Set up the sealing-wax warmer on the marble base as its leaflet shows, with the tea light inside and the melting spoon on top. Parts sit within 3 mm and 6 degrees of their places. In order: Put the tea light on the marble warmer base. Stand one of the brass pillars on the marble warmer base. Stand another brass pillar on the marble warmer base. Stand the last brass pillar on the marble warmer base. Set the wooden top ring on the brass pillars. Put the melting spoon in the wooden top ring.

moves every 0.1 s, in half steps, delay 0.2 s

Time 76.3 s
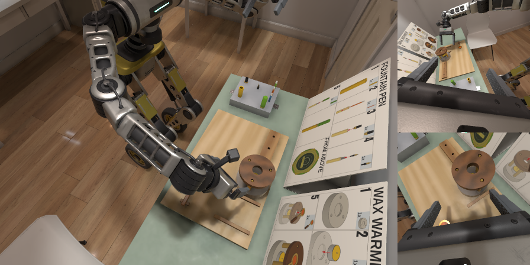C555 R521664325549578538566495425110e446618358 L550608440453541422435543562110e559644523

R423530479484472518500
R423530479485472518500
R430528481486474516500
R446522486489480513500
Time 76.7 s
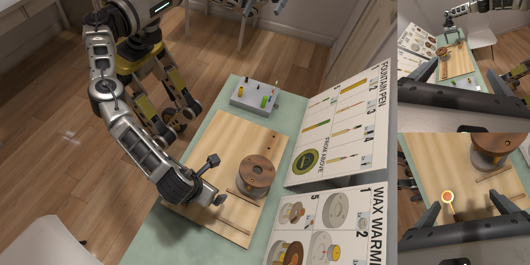C555 R504671320530588537581497441110e444617357 L550608440453541422435543562110e559644523

R463514490492486510500
R483506494
R496502499
hold
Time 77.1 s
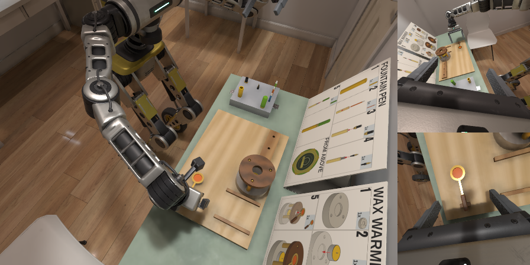C555 R494675318517593533588501453110e441617356 L550608440453541422435543562110e559644523

hold
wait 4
R503514503500498500460
R504530506498498499460
R504532506500500500460
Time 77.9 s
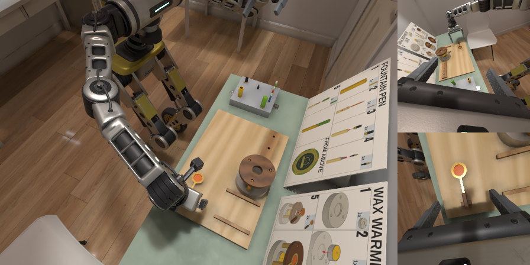C555 R494676318517593533588501453108e441618357 L550608440453541422435543562110e559644523

R499524502500500500462
R500514500
hold
hold
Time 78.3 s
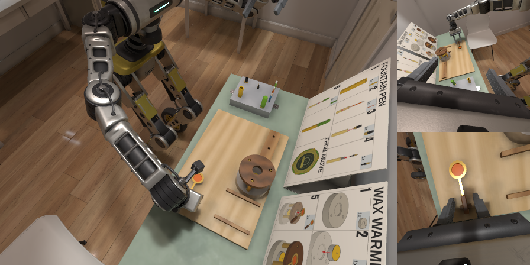C555 R494682319517593533589500454032e441620357 L550608440453541422435543562110e559644523

hold
hold
hold
R500500500500500500468
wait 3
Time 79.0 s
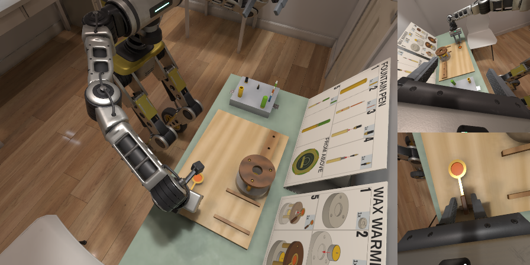C555 R494682318517593533589500454011e441620357 L550608440453541422435543562110e559644523

R500488500
R500468500
R500440500
R502416501500502500500
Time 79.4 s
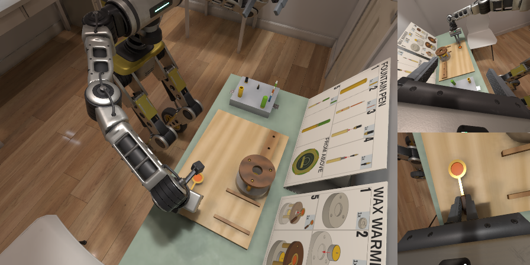C555 R494680318517593533589500454011e441619356 L550608440453541422435543562110e559644523

R507412504500510500500e485450499
R517426512500524500500e475454498
R524448516502532501500e473472499
R528468518503536499500
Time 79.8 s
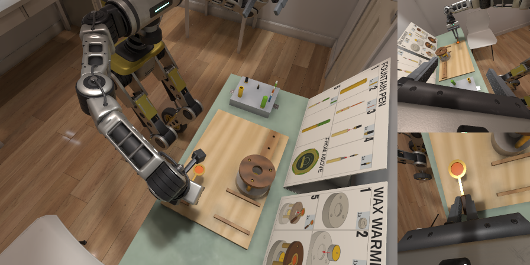C555 R496663319519593532586500449011e437610356 L550608440453541422435543562110e559644523

R528482516501536498500
R528490516500536500500
R528494516500538500500
R527496515500538500500
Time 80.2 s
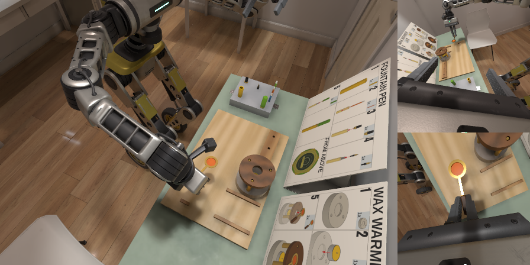C555 R501657323527593526570500428011e432607356 L550608440453541422435543562110e559644523

R527498515500536500500
R527500515500536500500
R527498515501538498500
R527496515501538498500
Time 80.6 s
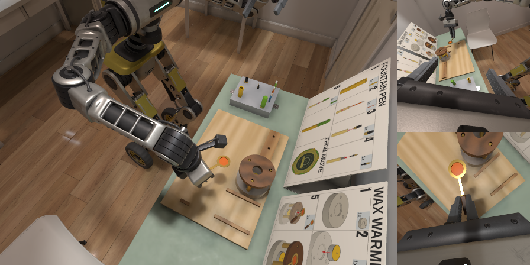C555 R508656326532593518547500412011e429606355 L550608440453541422435543562110e559644523

R527498515500536500500
R527500515500536500500
R527498515500536500500
R525498514500536500500e507480504
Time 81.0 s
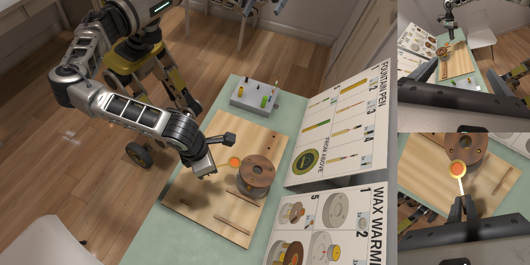C555 R513656329536593508521500402011e428604356 L550608440453541422435543562110e559644523

R524498516500538500500e511480504
R525498514500538500500
R525498514500536500500
R525498514500536500500
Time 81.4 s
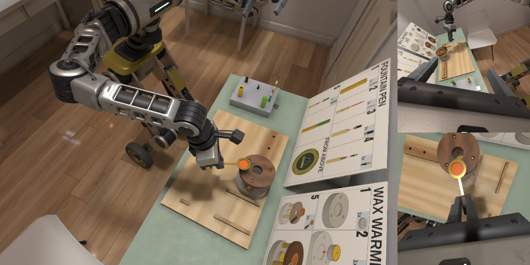C555 R519656332537593498493500400011e430601356 L550608440453541422435543562110e559644523

R524498516500538500500
R524498516500538500500
R524498516500536500500
R523500514500536500500
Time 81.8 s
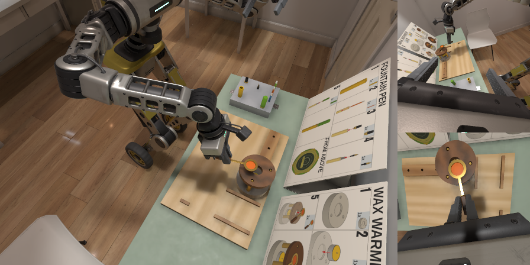C555 R524655336535593487466500406011e435598358 L550608440453541422435543562110e559644523

R523500514500538500500
R522498516500538500500
R522498516500538500500e541480518
R524498516500536500500
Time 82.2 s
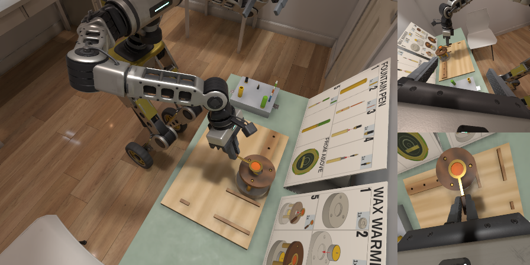C555 R529655339530593478441500419011e443595360 L550608440453541422435543562110e559644523

R524498516500536500500
R520500515500536500500
R516508514500530500500
R512520508500520500500
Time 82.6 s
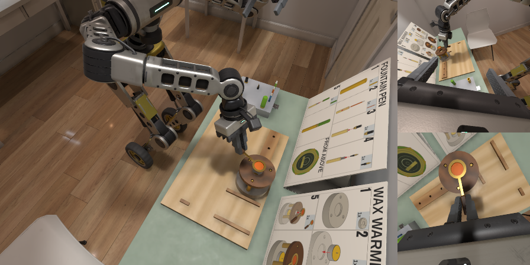C555 R534655342523593471421500438011e452592364 L550608440453541422435543562110e559644523

R509520505500512500500
R503510503
hold
hold
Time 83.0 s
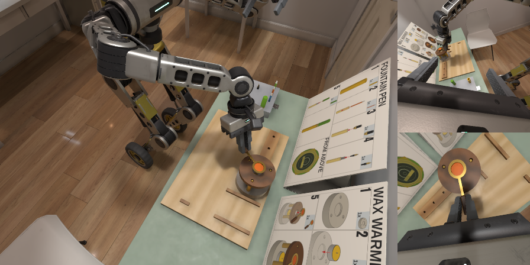C555 R537658344519593468414500450011e456593366 L550608440453541422435543562110e559644523

R501500498
R500502500
R500508500
R500510500498502499500
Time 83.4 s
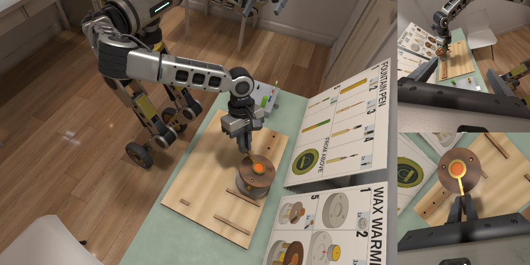C555 R537658344519593468414500450011e456593366 L550608440453541422435543562110e559644523

R500512500
R499512502
R500512500
R500512500501500498500
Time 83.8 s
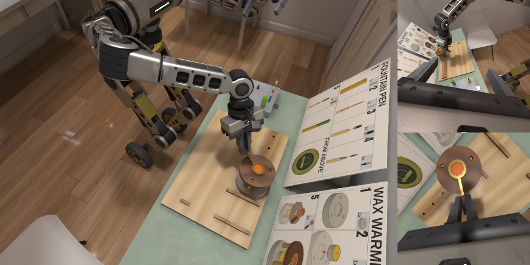C555 R537661344519593467413500450011e456594365 L550608440453541422435543562110e559644523

R500510500
R498504499500500500500
hold
hold
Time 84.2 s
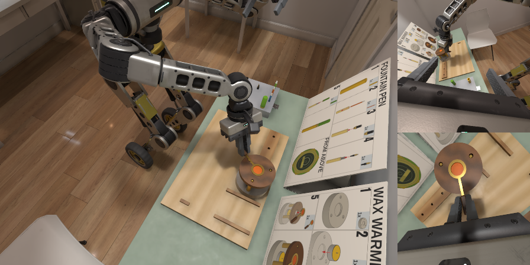C555 R537662344520592467413501450011e456595365 L550608440453541422435543562110e559644523

R500502500500500500531
hold
hold
hold
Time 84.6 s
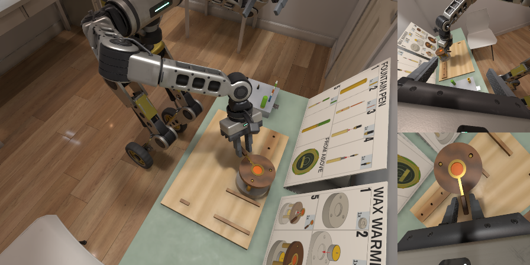C555 R537663344519592467413501450042e456595365 L550608440453541422435543562110e559644523

R500498500
R500482500
R499462502
R483446513497494497500
R460442531494486494500
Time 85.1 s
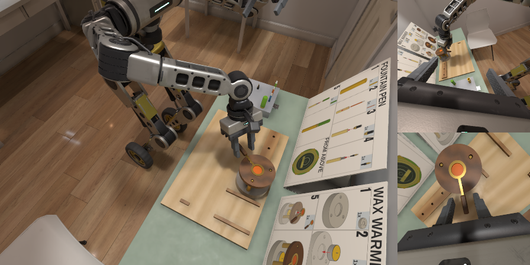C555 R537659344519592467413501450042e455593365 L550608440453541422435543562110e559644523

R444438543493482489500
R441442546491480489500e411466489
R449452540492482491500e426474494
R463466530496488494500
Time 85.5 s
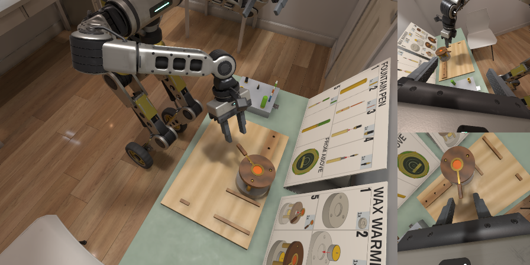C555 R526646352530589465420503440042e439586363 L550608440453541422435543562110e559644523

R478482516497494497500
R492494506
hold
R502500501502500501500
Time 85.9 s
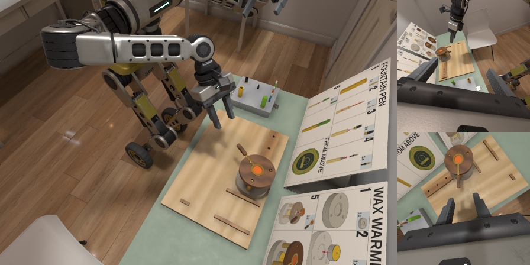C555 R521641357535587464424504435042e431584362 L550608440453541422435543562110e559644523

hold
R500500500
hold
hold
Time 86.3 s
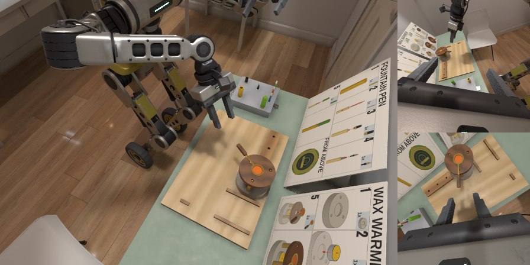C555 R521641357535587465424504435042e431584362 L550608440453541422435543562110e559644523

hold
hold
hold
hold
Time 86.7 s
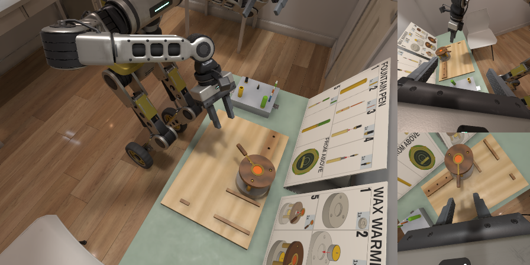C555 R521641357535587465424504435042e431584362 L550608440453541422435543562110e559644523

hold
hold
hold
hold
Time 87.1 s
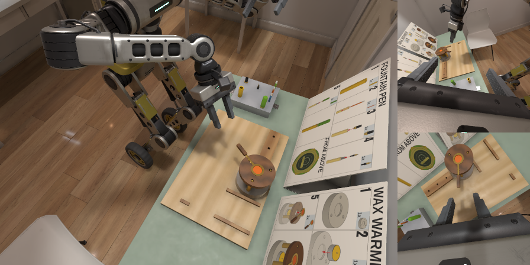C555 R521641357535587465424504435042e431584362 L550608440453541422435543562110e559644523

done
